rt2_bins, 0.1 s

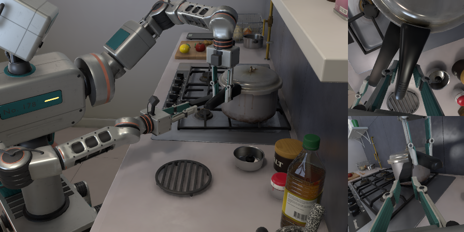R 454 459 1043, -4 100 -2, 100 4 0, 29. L 513 564 1082, 0 1 -100, 97 23 0, 38. Camera 1373 -286 1605, -72 53 -45, 60 80 -3

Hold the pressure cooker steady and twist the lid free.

0 128 128 128 128 128 128 221 136 131 128 127 129 137 255
